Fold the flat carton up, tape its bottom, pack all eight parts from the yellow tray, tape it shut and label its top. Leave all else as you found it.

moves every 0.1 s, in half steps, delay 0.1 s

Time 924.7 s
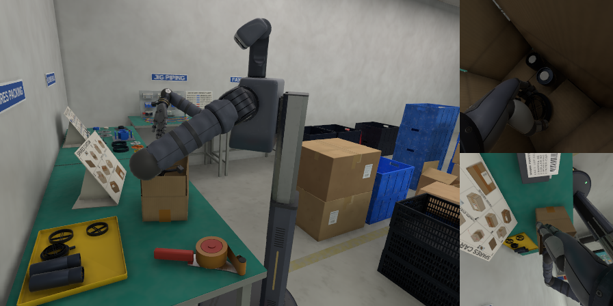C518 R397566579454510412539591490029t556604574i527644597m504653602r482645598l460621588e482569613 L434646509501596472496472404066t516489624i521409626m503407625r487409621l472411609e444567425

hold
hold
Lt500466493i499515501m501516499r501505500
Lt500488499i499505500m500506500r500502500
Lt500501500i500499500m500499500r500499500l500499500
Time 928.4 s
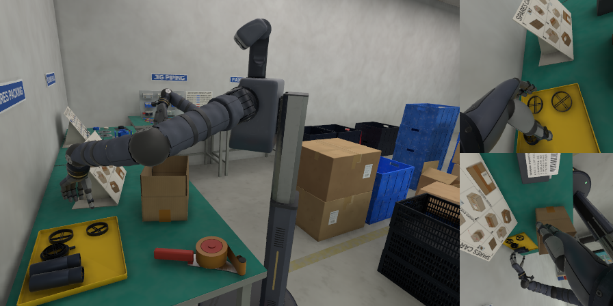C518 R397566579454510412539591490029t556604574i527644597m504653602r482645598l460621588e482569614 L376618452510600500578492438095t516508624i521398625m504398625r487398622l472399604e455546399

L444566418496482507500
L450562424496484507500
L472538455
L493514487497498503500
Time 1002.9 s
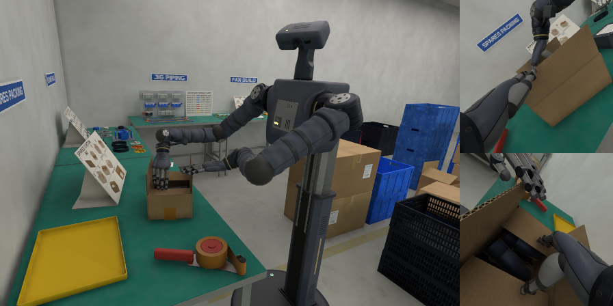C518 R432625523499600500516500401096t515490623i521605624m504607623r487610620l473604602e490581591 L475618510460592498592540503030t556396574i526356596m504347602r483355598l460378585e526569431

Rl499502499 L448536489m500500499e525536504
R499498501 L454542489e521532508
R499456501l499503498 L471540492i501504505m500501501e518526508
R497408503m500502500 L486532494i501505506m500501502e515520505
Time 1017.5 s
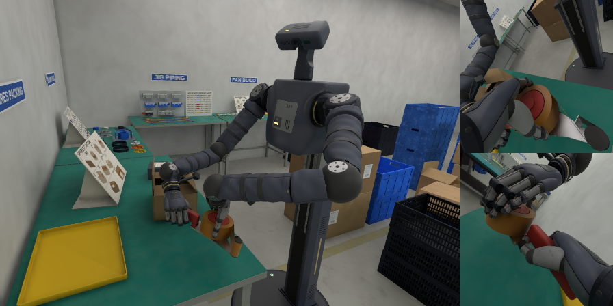C518 R466632442512595473536470412000t563563595i521542580m505539576r490537559l477537556e491591541 L499623438491599506485504401096t508505624i523391620m502389623r487390620l471394600e566556383

Rt469504502i500503475m501501485
Rt469504501m501502484
Rt469505501i500503474m501502483
Rt469506500m500503482 Lt506458500i498516504r501506502
Rt468506500i501503473m500503481
Rt466507499i501503472
Rt465507499m501503480
Rt467507498
Rt465508497m501502479r500501500
Rt466508497
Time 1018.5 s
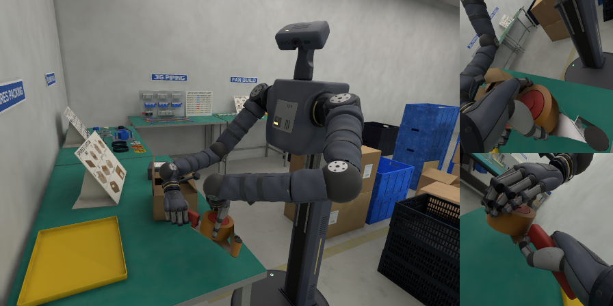C518 R466632443512596473537471412000t561563594i520541579m505539575r490538558l477538554e491591541 L499623438491599505485504401096t508505623i523391620m502389623r487390620l471394600e566556383

Rt465509496m501502478
Rt463509496
Rt465509496m502502477
Rt465510495
Rt464510495
Rt465511494
hold
Rt464512494
Rt464512493
hold
Rt464513493
Rt464513492 Lt505458500m503513502
Rt464514492
Rt464514491
hold
Rt464515491
Rt464515490
Rt464516490
Rt464516489
Ri500503473
hold
hold
hold
Lt507458500m502512501
hold
hold
hold
hold
hold
hold
hold
Rm501502477
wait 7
Rt485503505i500498501m500499505r500500509l502500507
Rt521480504i501503509m500502509
Rt529468501i501505509m500503510r499500509l499500508
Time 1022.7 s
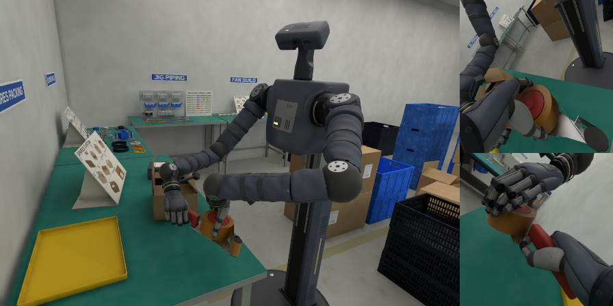C518 R466632443512596473537471412000t561563594i520541580m505538575r490538561l477537556e491591541 L499623437491599505485504401096t507505623i523391620m502389623r488390620l471394600e566556383

Rt527466501i501506510m500505511r498502510l498501508
Rt516470501i500508509m500506511r499502510l498501508
Rt497484508i499509509m500507511r500503510l499503508 Lt500460499m501514501
Rt489493511i500509508m500508510r500505510l499504508 Lt498460499r502507502
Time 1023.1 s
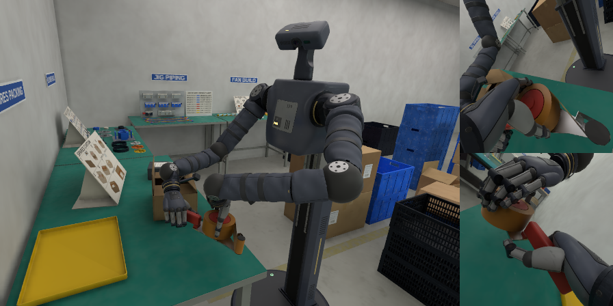C518 R465633443509596473536471411000t589535595i522546592m505542588r489539573l477538566e492592542 L499622438492599507485505401096t513504624i523389620m503388623r487390620l471394600e566556383

Rt488497510i500507507m500509510r500505510l499504508
Ri500503505m500510509r500506510l499505508
Rt496499502i500501504m499511509r500507509l500506508 Lt497460499i499518505m502514502
Ri500501504m499512508r499508509l500507507
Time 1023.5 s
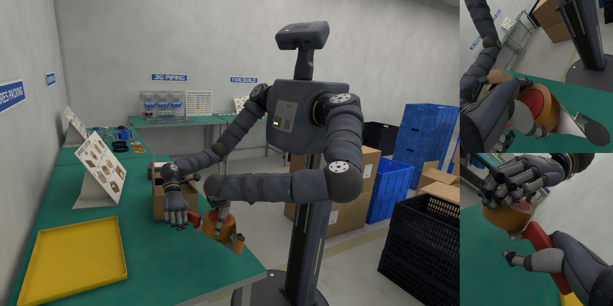C518 R465633442508596472536471411017t579523607i521557603m505555604r489545588l474542578e492592542 L499622438492599507485506401096t512504624i523389620m503388622r488389620l471394600e566556383

Rt500499500i500501504m499510507r500509509l499508507
R500500500499500501500t506494497i500502504m500508506r500510508l497505506
R494500500496498501500t507490497i500502504m500505505r500510507l498503505 Lt497460499i499518505r502508502
R490502498494498503500t507488496i500503504m500504504r500507506l499502504
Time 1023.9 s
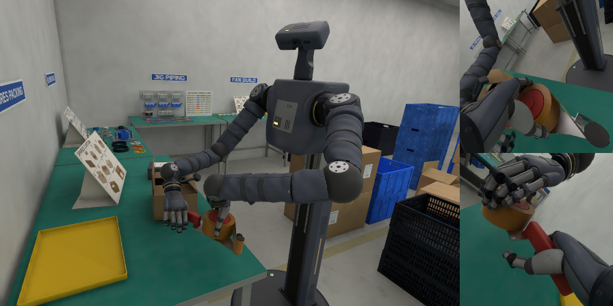C518 R465633442508596472536471411027t579521607i521559609m504568614r488556600l474552587e492592542 L499622438492599507485506401096t511504624i523389620m503388622r488389620l471394600e566556383

R487502498493498504500t507490494i500503504m500504504r500505505l499502504
R489502500491496503500t508490492i500503504m500504504r500503505l499502504 Lt496460499
Rt506490493i500503504m500504504r500503504l499502504
R499500499t501491498i500504504m500504504r500503504l499502504
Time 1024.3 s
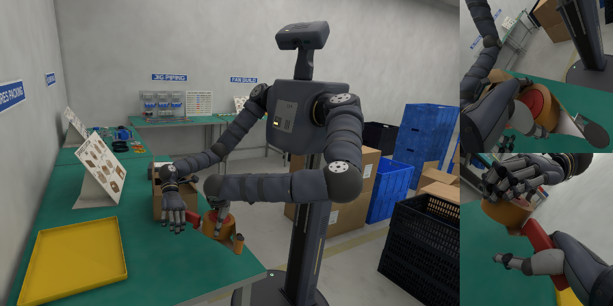C518 R462633442506594467538468413043t588509602i521562613m504573619r488564607l472554592e492592542 L499622438492599507486506401096t510504624i523389620m503388622r488389620l471394600e566556383

Rt494492504i500504503m500505503r500504504l499503503
Rt489492508i500504503m500504503r499504504l500503503
Rt469524520i500486492m501479490r500483490l505487490
Rt444577491i499471460m501459451r502467453l508480458 Lt495460499r503508502
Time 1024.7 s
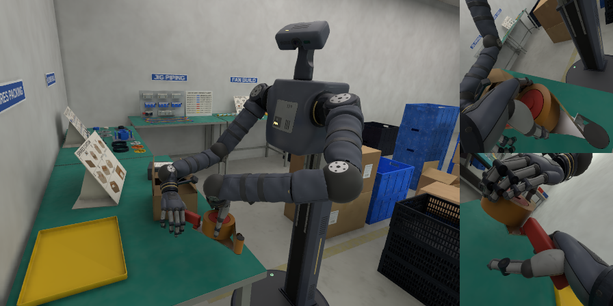C518 R462633442506594466539467414062t586497602i521568619m504580625r488569613l471557598e492592542 L499622438492599507486506401096t510504624i523389620m503388622r488389620l471394600e566556383

Rt453576478i499477449m501466445r502473449l509484462
Rt475550466i499493461l499495475
Rt494518476i500503482
R500500500499498501500t494515481i501503484m500500490r500501495l499500497 Lt494460498i500518504r503507502
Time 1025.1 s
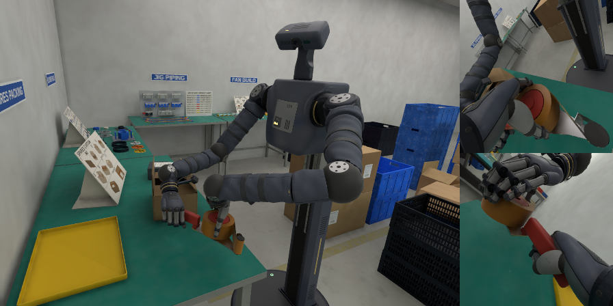C518 R462633442506594466538466414000t534566598i520540578m505539576r490537563l479537558e492592542 L499622438492599507487506401096t510504624i523390620m502388623r488389620l471394600e567556383

Rt495512486i501504483m500500489
Ri500504482m500500488
Rt496512488i500505480m501501487
Rt496512489m501501486 Lt493459498i500517504
Rt496512490i501506479m501501485
Rt496512491m501502483
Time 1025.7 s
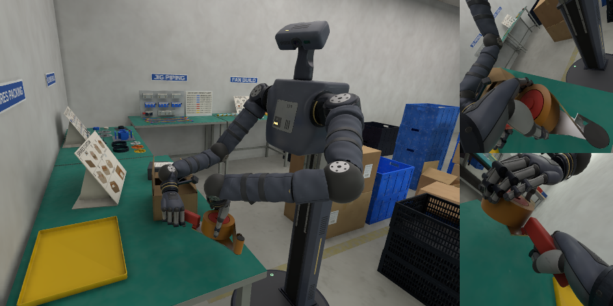C518 R462633442506594466538466414000t533566596i520540577m505540575r490538558l478537555e492592542 L499622438492599507487505401096t509504624i523390620m502389623r488389620l471394600e567556383

Rt496512492i501505478
Rt496512493m501503482
Rt496512493i501505477m501503481
Rt496512493m501503480
Rt496513493i501505476
Rt496513493i501505478m501503479
Rt496513494i501505476
Rt497512494i501505477m501502478
Rt497512494
Rt497512494i500505476m501502477
Ri501505477
Rt497513493i501505476
Ri501506477 Lt493460498m503514501r503508502
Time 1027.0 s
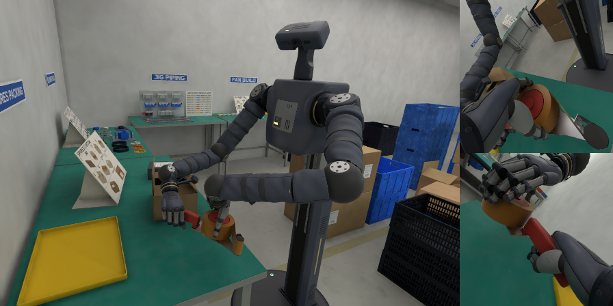C518 R462633442507594465537466414000t535561605i520539576m505538574r490538558l478537555e492592542 L499622438492599507488506401096t508504624i523391620m503389623r488389620l471394600e567556383

Rt498513492i501505476
Ri501506477
Ri501505476
Rt498513491i501506477
Ri501505476
Ri501506477
Ri501506476
Ri501506477
Ri500506476
Rt498512492i501506477
Ri501506476
Ri501506477
Ri501506476
Ri501506477
Rt498511494
Ri501506476
Ri501506477 Lt495460499
hold
hold
Ri500506477
Rt497511494
hold
hold
Rm500504478
hold
Ri501506477
hold
hold
Rm501504478
hold
Rt496511493
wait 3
Rm501504478
hold
hold
L503498503t497480502i500508503m501507501r501504501
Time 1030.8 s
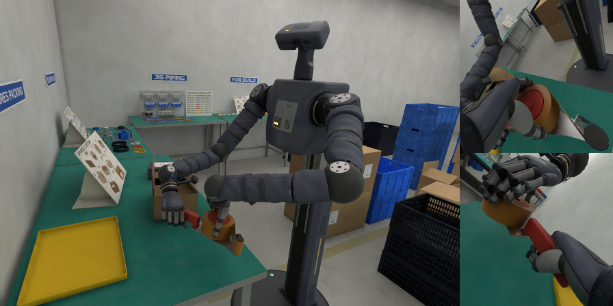C518 R462633442507593465538465414000t537562603i520538575m505537574r490538558l478537555e492592542 L499622438492599507488506401096t508505624i523391620m503389623r488389620l471394600e567556383

Lt499500500i500500501m500500501r500500501
Lt500501500i500499499m500498499r500498499l500498499
Lt500502500i500498498m500497498r500497498l500497498
Rt497511494 Lt500502500i500496497m500496497r500496497l500496497
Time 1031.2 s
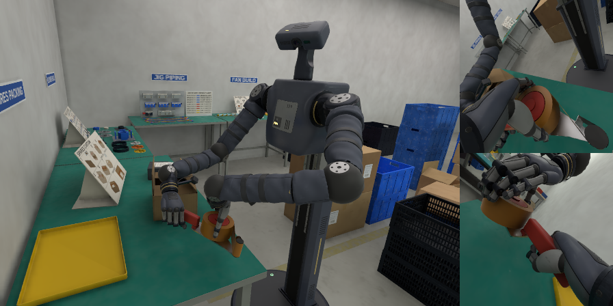C518 R462634442506594465538466414000t537562603i520538575m505537573r490538558l478537555e492592542 L499622438492599508486506401096t508508623i524390620m503387622r488388619l471392600e567556383

Rm501504478 Lt501507498i500489494m501493495r500493495l500493494
Lt503517493i499486491m501492494r500492494l500492493
Lt505517492i498490494m501496497r500496497l500495497
Ri502506477m502504478 Lt505510494i498497498m501500500
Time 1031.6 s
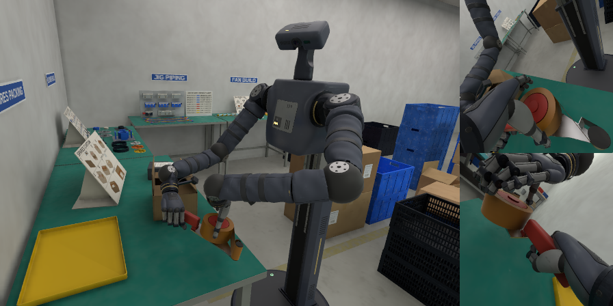C518 R462634442505594466539467414000t537562604i520538575m505537573r490538558l478537555e492592542 L499622438492599508485506401096t510520619i523376612m503379616r488380613l471384593e567556383

Lt506503497i499502502
Lt503500499i499505504
Lt500499499i500505504
L501484501i500504503l500499500
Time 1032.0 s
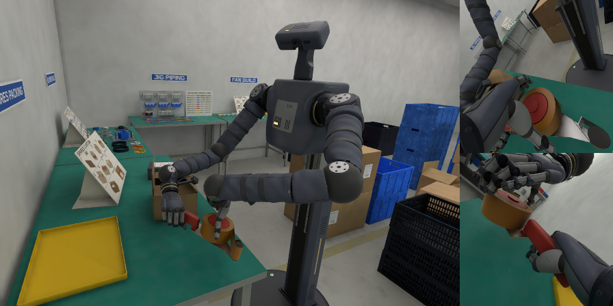C518 R462634442505594466539467414000t537562604i520538575m505537573r490538558l478537555e492592542 L499622438492599508485506401096t516526615i521378614m504380617r488380613l471384593e567556383

L504460499t499500500
L504442496
L507438496e507468487
L506452497
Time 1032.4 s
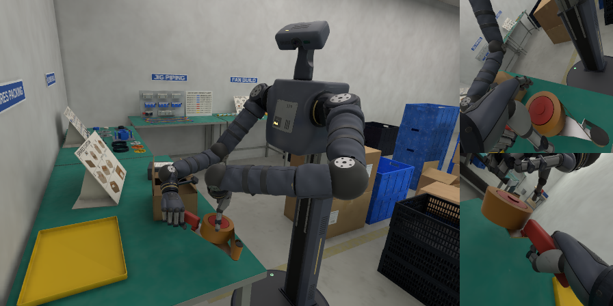C518 R462634442505594466539467414000t537562604i520538575m505537573r490538558l478537555e492592542 L500613437491599507485506401096t515526615i521381616m504380617r488380613l472385594e568553382

L503480500
L500496500
hold
hold
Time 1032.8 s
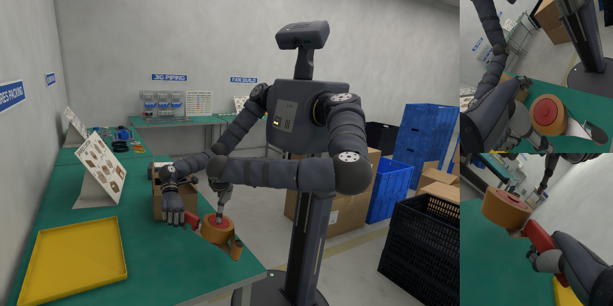C518 R462634442505594466539467414000t537562604i520538575m505537573r490538558l478537555e492592542 L500608437492599508485506401096t515526615i521381616m504380617r488380613l472385594e569550380

Lt505497502i500498499
Lt534476506i501492495m500495500r499498499
Lt558445497i503489494m500485497r498493497l498498498
Lt557418478i504485490m500477492r496483491l494495495
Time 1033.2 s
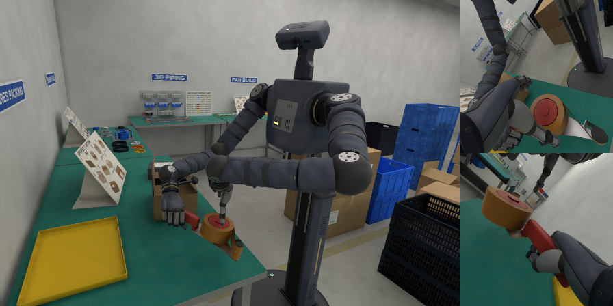C518 R462634442505594466539467414000t537562604i520538575m505537573r490538558l478537555e492592542 L500608437492599508485506401096t538512621i522376613m504376617r487379613l472385594e569550380

Lt523408460i504484486m500474486r496481488l491494493
Lt484423461l491495494
Lt474458479i501494493r498494495
Lt482484494m500499498r499496496l497497496
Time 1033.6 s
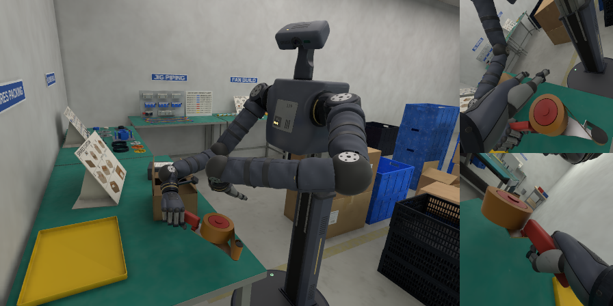C518 R462634442505594466539467414000t537562604i520538575m505537573r490538558l478537555e492592542 L500608437492599508485506401046t579415581i526359599m504348604r483359601l464381591e569550380

Lt491495499
R494484525501498501500 L498496504497496503500t494496499l499497496
R478460567501494510500 L495490513494490505500l499496495
R468444597501492516500 L492484521493488507500
